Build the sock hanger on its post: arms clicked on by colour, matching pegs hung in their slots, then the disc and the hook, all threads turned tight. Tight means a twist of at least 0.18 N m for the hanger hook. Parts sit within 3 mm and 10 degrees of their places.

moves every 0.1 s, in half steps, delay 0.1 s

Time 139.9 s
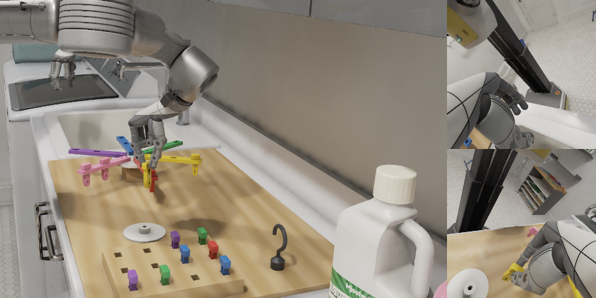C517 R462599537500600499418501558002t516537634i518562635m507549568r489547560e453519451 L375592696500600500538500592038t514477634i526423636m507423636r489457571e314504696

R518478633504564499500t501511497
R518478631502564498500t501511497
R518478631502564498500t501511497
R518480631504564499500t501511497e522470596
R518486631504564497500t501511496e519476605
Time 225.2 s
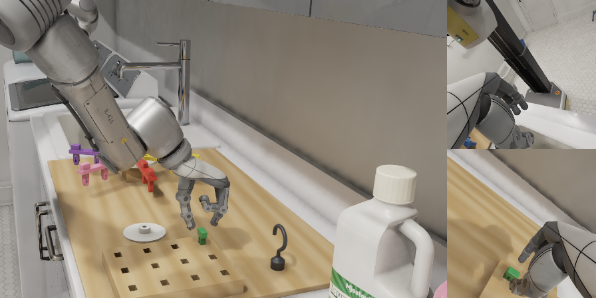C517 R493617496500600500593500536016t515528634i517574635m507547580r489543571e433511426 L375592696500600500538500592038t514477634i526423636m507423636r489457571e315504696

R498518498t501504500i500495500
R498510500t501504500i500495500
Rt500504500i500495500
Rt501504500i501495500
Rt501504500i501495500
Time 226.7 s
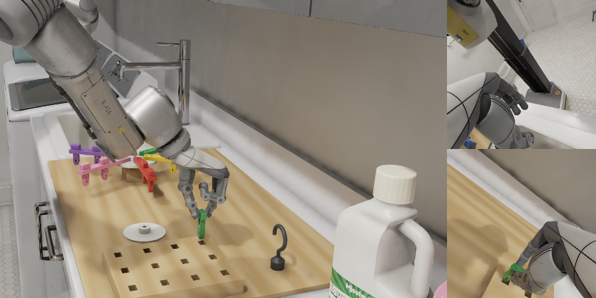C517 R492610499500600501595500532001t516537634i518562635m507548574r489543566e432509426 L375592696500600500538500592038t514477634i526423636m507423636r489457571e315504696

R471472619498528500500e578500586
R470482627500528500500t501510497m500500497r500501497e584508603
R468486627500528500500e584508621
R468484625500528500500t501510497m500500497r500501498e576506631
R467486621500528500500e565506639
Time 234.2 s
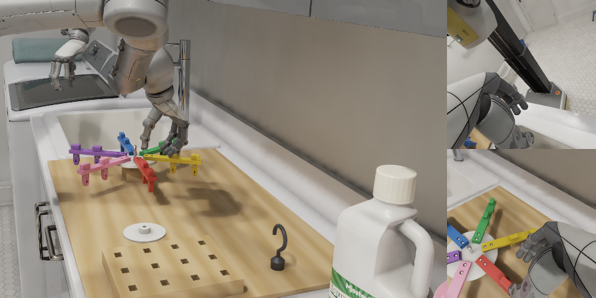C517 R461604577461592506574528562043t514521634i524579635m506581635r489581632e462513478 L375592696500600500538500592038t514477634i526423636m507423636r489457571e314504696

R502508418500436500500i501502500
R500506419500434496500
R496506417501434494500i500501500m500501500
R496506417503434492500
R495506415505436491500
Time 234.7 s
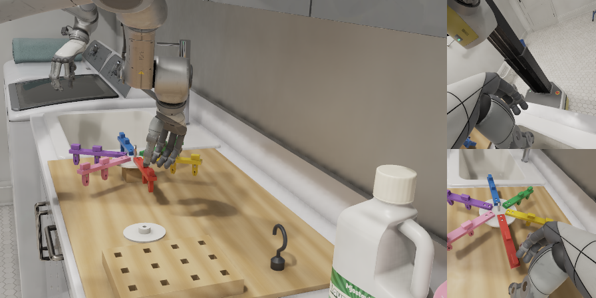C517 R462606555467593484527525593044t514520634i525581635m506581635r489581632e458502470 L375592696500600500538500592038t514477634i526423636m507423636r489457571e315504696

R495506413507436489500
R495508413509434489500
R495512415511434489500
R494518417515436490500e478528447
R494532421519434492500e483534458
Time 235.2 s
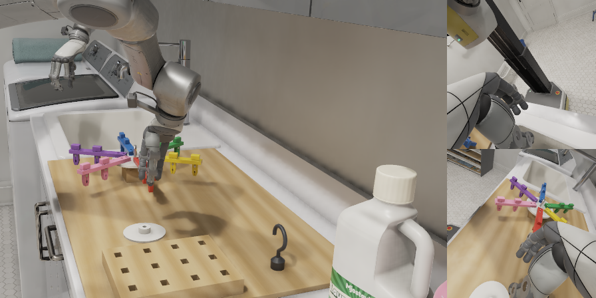C517 R461609533489597480472516595045t514520634i525581635m506581635r489581632e452507453 L375592696500600500538500592038t514477634i526423636m507423636r489457571e315504696

R495548431521434495500e492546471
R499560447523438497500e501552488
R500564466522444499500e510558503
R498550484518458498500
R497524494
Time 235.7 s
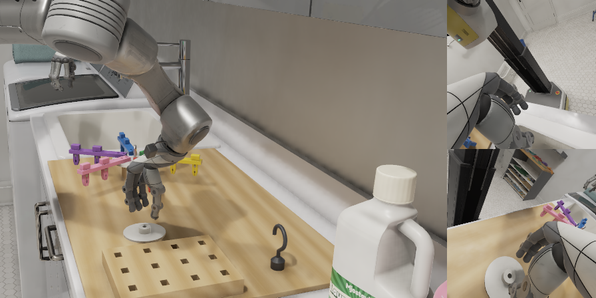C517 R461623520500600498426501568045t514520634i525581635m506581635r489581632e450518445 L375592696500600500538500592038t514477634i526423636m507423636r489457571e315504696

R496504498502496500500
hold
R498498498
hold
R500508498t500503500i500497500m500496500r500496500
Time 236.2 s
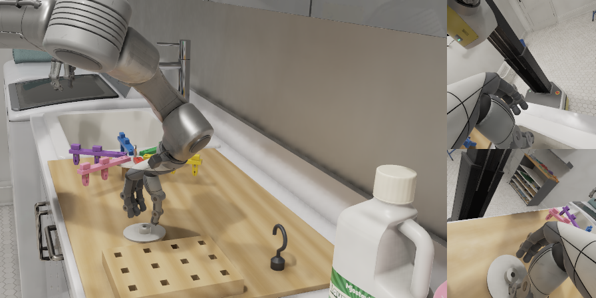C517 R461624520500600500423500564045t514520634i525581635m506581635r489581632e450521445 L375592696500600500538500592038t514477634i526423636m507423636r489457571e314504696

R502520500498498498500t501504500i500495500m500495500r500494500
R500526500t501504500i500495500m500495500r500494500
R498524498t501504500i500495500m500495500r500494500
R498516498i500495500m500495500r500494500
Rt500503500i500495500m500495500r500494500
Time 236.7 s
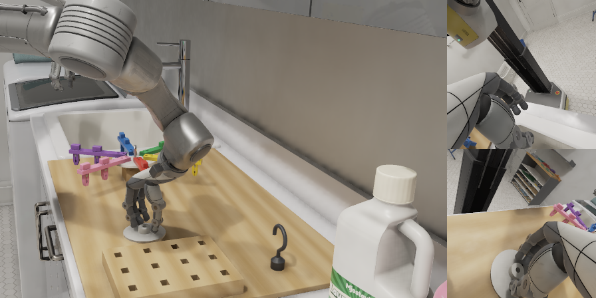C517 R462630520500600499423501563033t514525634i525574635m506574635r489573632e451524447 L375592696500600500538500592038t514477634i526423636m507423636r489457571e315504696

Rt500503500i500495500m500495500r500494500
R498500498t500503500i500495500m500495500r500494500
Rt501504500i500495500m500495500r500494500
Ri500495500m500495500r500494500
Rt501504501i500499500m500494500r500494500
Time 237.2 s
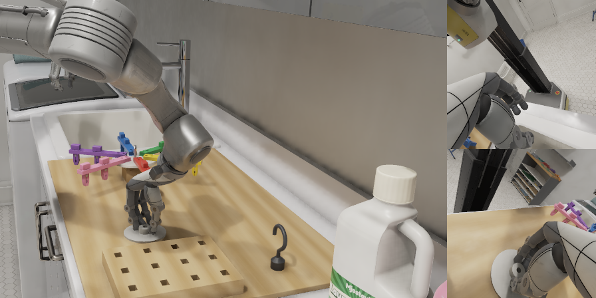C517 R462630520501600500423501563021t515529634i525567636m506566636r489563632e452525447 L375592696500600500538500592038t514477634i526423636m507423636r489457571e315504696

Rt500502500i500498499m500499499r500498499
Rt501507498i499496498m500499498
Rt501512497i499493498m500497498r500501500
R498494500t501513497i499493498
R498482500t500508498i500495499m500497499
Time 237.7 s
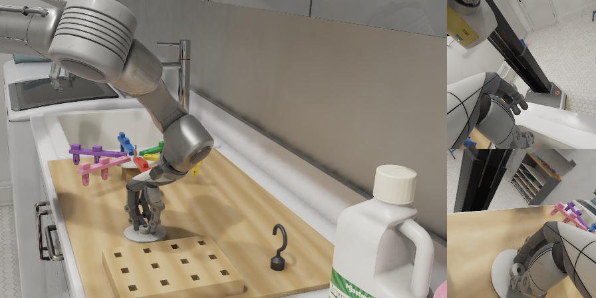C517 R462630520501600499423501563019t515531634i525566635m506566635r489560631e452525447 L375592696500600500538500592038t514477634i526423636m507423636r489457571e315504696

R498462502t500507498
R495438505t500507498e496464498
R493420525t500507498
R487410557500498502500t500508498i499494498
R481422586500496502500t500509498
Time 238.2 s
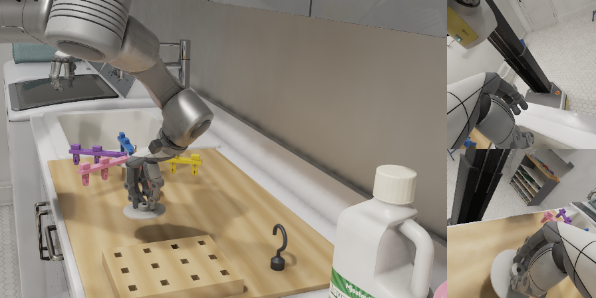C517 R461616524501600500423501563019t515531634i525566636m506566635r489560632e450518446 L375592696500600500538500592038t514477634i526423636m507423636r489457571e315504696

R476450608t500508498e535486571
R475472620500498500500t500509498e541492590
R474482624502498500500t501511497i498493498m500496499e540502598
R472484624502498500500t501511497e536510601
R472484624502498500500t501513497i499492498m500495499r500499500e531508609
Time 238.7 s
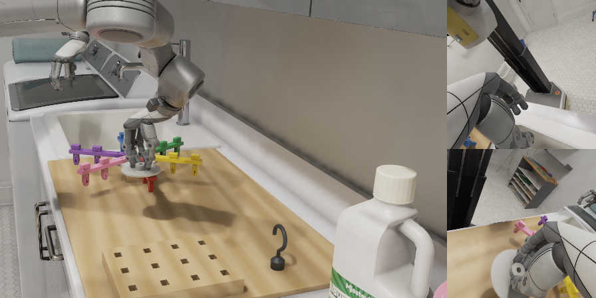C517 R455605555500600499421500561018t515531634i525566635m506565635r489560632e459514464 L375592696500600500538500592038t514477634i526423636m507423636r489457571e315504696

R472486624502498500500t501512497m500495498e524506614
R474486624502498498500t501512497i499491497e518510617
R475486622502498498500t501512497r500499500e510512614
R475486622502498500500t501512497e502510613
R477496606502498500500t501513497
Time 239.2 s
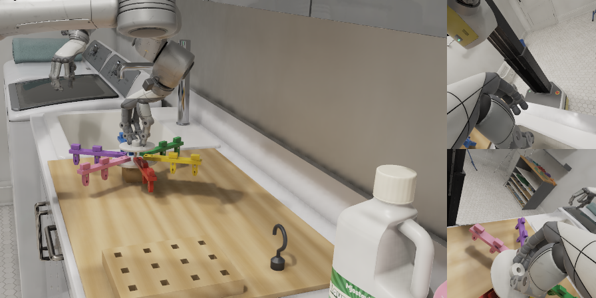C517 R448602588500600499420501560017t515531634i525565635m507565635r489559632e464515494 L375592696500600500538500592038t514477634i526423636m507423636r489457571e314504695

R482512576502498498500t501513497
R489518543t501513497
R496510514t501513497
R500500498t501511497i499494498m500496499
Rt501509498i499495499m500497499
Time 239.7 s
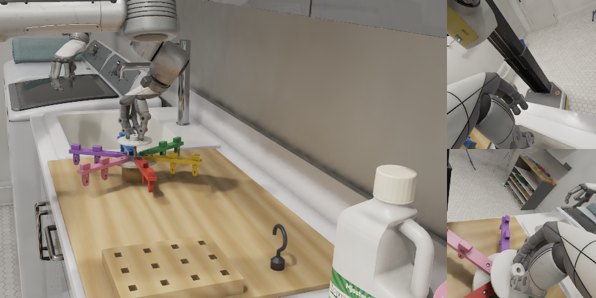C517 R445604603500600499419501559018t515531634i525565635m507565635r489559632e463519511 L375592696500600500538500592038t514477634i526423636m507423636r489457571e314504696

R498498498502500500500t501509498
R498502498t501509497
R498508498502500500500t501509498
R498510498
R499506496502500500500
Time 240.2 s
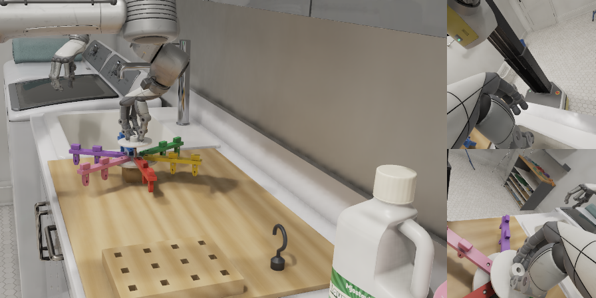C517 R445605603500600500419500559018t515531634i525565636m507565636r489559632e464520511 L375592696500600500538500592038t514477634i526423636m507423636r489457571e314504696

R499504496
R499508496
R498510498
R498510498e499510508
R498508498e499508508
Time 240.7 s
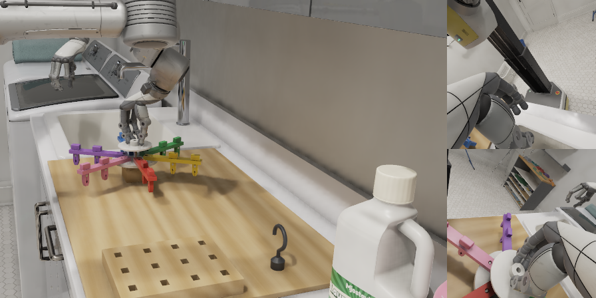C517 R445608603500600501419499559018t515531634i525565636m507565636r489559632e464522511 L375592696500600500538500592038t514477634i526423636m507423636r489457571e314504696

Re499506506
hold
hold
R499510496
R498522498
R498522498
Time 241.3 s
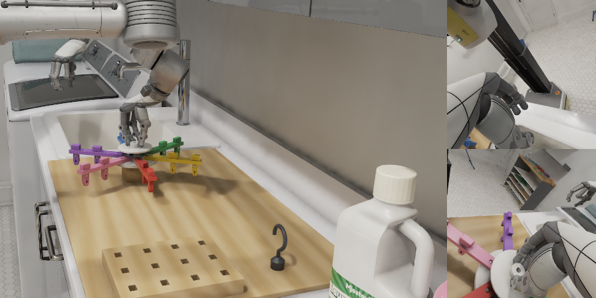C517 R445610603500600501419499559018t515531634i525565636m507565636r489559632e464523511 L375592696500600500538500592038t514477634i526423636m507423636r489457571e314504695

R500512496
R499504496
hold
hold
hold
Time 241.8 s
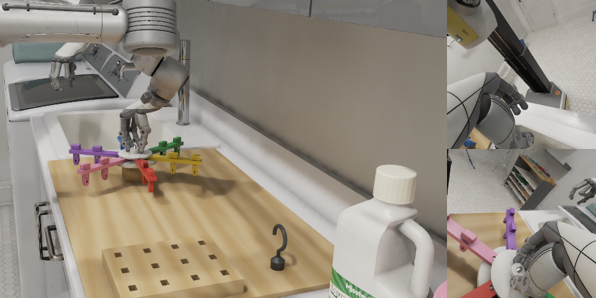C517 R445613603500600501419499559018t515531634i525565636m507565636r489559632e464525512 L375592696500600500538500592038t514477634i526423636m507423636r489457571e314504695

R498500498t501507498i499495498m500497499
Rt500502500i500498500m500499500
Rt500499500i500501500m500501500
Rr500501500
Ri500501500m500501500r500502500
R499494496t500499500i500501500m500501500r500502500
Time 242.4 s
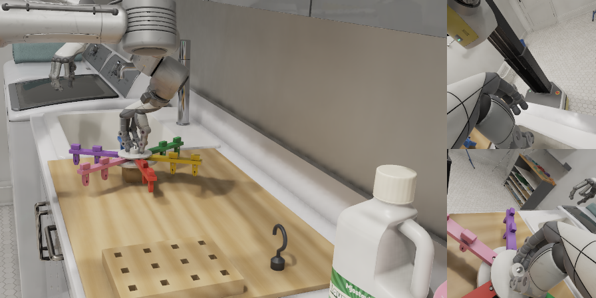C517 R445613603500600501419499559021t515529634i526566636m507566636r489559632e464525512 L375592696500600500538500592038t514477634i526423636m507423636r489457571e314504695

R499466496498502498500t500497500i500504500m500504500r500504500e499470508
R505440489495508493500t499494499i499509499m500509499r500508500
R530444455493526493500t499492499i499511499m500511499r500514500
R555468418495544493500t499491500i500511500m500511500r500518500e500436419
R571492396495554495500t498491500i500510500m500510500r500515500e497446411
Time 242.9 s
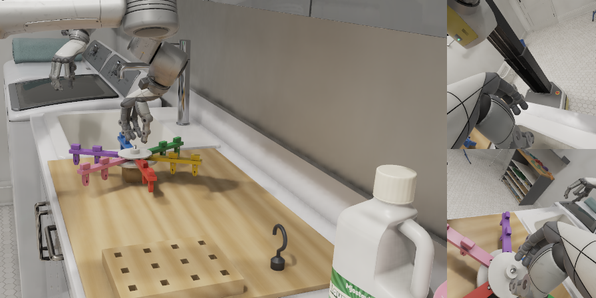C517 R448604600503600497424504565035t514524634i525575635m507575635r489569632e464515508 L375592697500600500538500592038t514477634i526423636m507423636r489457571e315503696

R576506393495556495500t499494500i500506500r500510500e492454416
R576512395494554497500t500498500e489460426
R575512397494554497500t500501500e486464436
R575514397494554497500e483466441
R574514394494554499500e482470447
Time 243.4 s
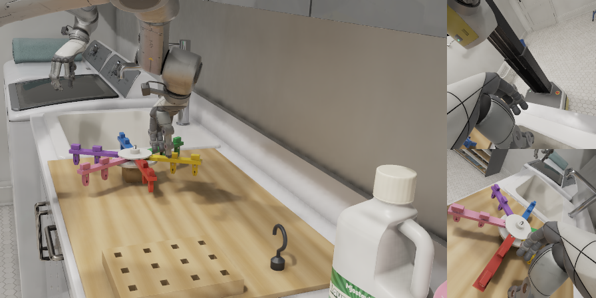C517 R468605572503600491466510593053t513516634i525585635m507585635r489585632e461501485 L375592696500600500538500592038t514477634i526423636m507423636r489457571e315504696

R574512392496554500500e484474454
R576512393498554500500e485498440
R578514393498554500500e484530415
R578516391500556498500e482550405
R578514391502556498500e476554404
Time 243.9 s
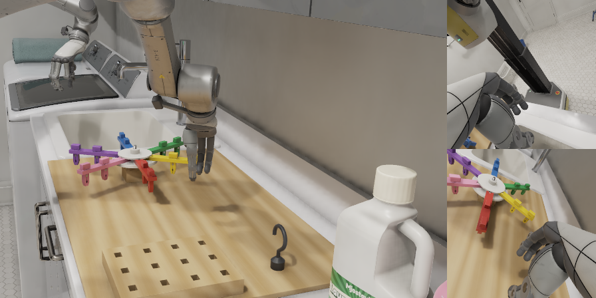C517 R488609545497599488515513598052t513517634i525585635m507585635r489585632e456498467 L375592696500600500538500592038t514477634i526423636m507423636r489457571e314504696

R576512393502554498500
R576514393502554496500
R576512395503554494500
R576512393505556495500
R576514393505556493500
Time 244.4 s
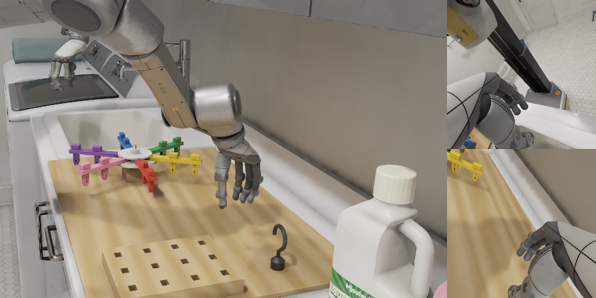C517 R509613516493599492561510579052t513517634i525585635m507585635r489585632e449509446 L375592696500600500538500592038t514477634i526423636m507423636r489457571e315504696

R574516392505554493500
R571516398505552491500
R554524422503544490500
R535530448503534490500
R517520478501518492500
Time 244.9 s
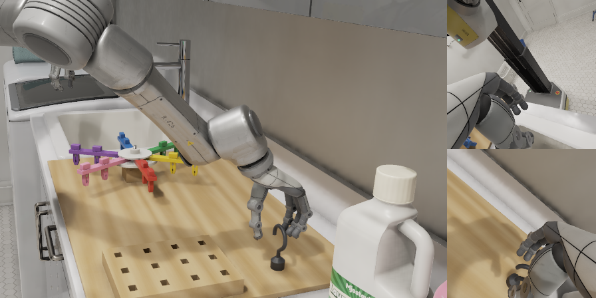C517 R527618490497600499591503542052t513517634i525585635m507585635r489585632e444520436 L375592696500600500538500592038t514477634i526423636m507423636r489457571e315504696

R505508495500506496500
hold
R498498502
hold
hold
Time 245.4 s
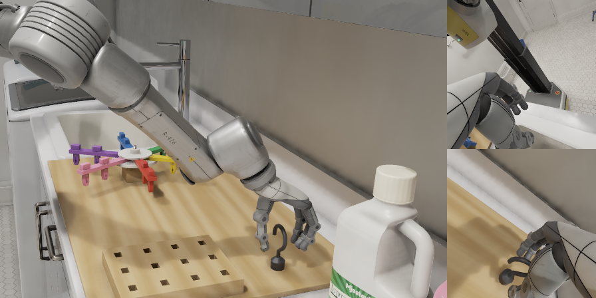C517 R530621488500600500594500535052t513517634i525585635m507585635r489585632e443524435 L375592696500600500538500592038t514477634i526423636m507423636r489457571e315504696

R498498502
hold
R498498502
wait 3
R494528499500498500500t501504500i500497500m500497500r500496500
R492554501500496500500t501505500i500495500m500495500r500495500
R494550499i500495500m500495500r500495500e512536514
